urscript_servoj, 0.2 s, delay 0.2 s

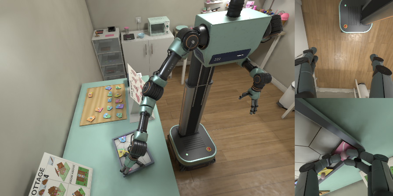R joints 10 40 52 18 -67 21, 381 -677 24, -7 -39 -92, 80 -57 18, 8, tips 0 -15 130, 12 13 131, -12 8 130. L joints -47 6 135 6 -88 1, 173 242 85, 0 -3 -100, -100 7 0, 126, tips 0 75 145, 12 -74 147, -12 -74 147. Torso joints 869. Base. Camera 777 -588 930, -71 12 -69, 22 97 -5
servoj([0.1692, 0.7050, 0.9153, 0.3131, -1.1687, 0.3750]) # right
rq_move(238) # right
set_thumb([0.000, -0.015, 0.130]) # right
set_index([0.012, 0.013, 0.131]) # right
set_middle([-0.012, 0.008, 0.130]) # right
servoj([-0.8124, 0.1117, 2.3577, 0.1101, -1.5435, 0.0109]) # left
rq_move(0) # left
set_thumb([0.000, 0.075, 0.145]) # left
set_index([0.012, -0.074, 0.147]) # left
set_middle([-0.012, -0.074, 0.147]) # left
set_torso([0.869])
set_base([0.000, 0.000, 0.0000])

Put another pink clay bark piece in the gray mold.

servoj([0.1708, 0.7043, 0.9127, 0.3117, -1.1674, 0.3745]) # right
rq_move(190) # right
set_thumb([0.000, -0.028, 0.129]) # right
set_index([0.012, 0.022, 0.130]) # right
set_middle([-0.012, 0.021, 0.130]) # right
set_base([0.000, 0.000, 0.0001])
